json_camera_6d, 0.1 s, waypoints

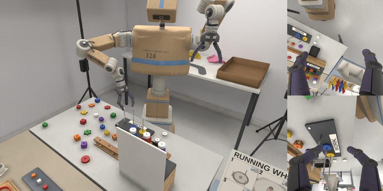R -107 75 1325, 27 95 16, 76 -31 57, 58, tips 0 -37 146, 0 37 147. L 332 -189 1045, -2 88 47, 99 7 -9, 126, tips 0 75 146, 0 -74 147. Base. Camera 1630, 1 -87 -49
{"right": {"position": [-0.107, 0.075, 1.325], "rotation": [-0.589, 0.035, 0.807, 0.761, -0.311, 0.569], "gripper": 0.058, "thumb": [0.000, -0.037, 0.146], "index": [0.000, 0.037, 0.147]}, "left": {"position": [0.332, -0.189, 1.045], "rotation": [0.107, -0.464, 0.879, 0.994, 0.065, -0.087], "gripper": 0.126, "thumb": [0.000, 0.075, 0.146], "index": [0.000, -0.074, 0.147]}, "base": [0.000, 0.000, 0.000]}

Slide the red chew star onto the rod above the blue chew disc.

{"right": {"position": [-0.119, 0.068, 1.333], "rotation": [-0.774, 0.144, 0.617, 0.518, -0.416, 0.747], "gripper": 0.059, "thumb": [0.000, -0.038, 0.146], "index": [0.000, 0.038, 0.147]}, "left": {"position": [0.332, -0.189, 1.045], "rotation": [0.113, -0.462, 0.879, 0.993, 0.069, -0.092], "gripper": 0.126, "thumb": [0.000, 0.075, 0.146], "index": [0.000, -0.074, 0.147]}, "base": [0.000, 0.000, 0.001]}
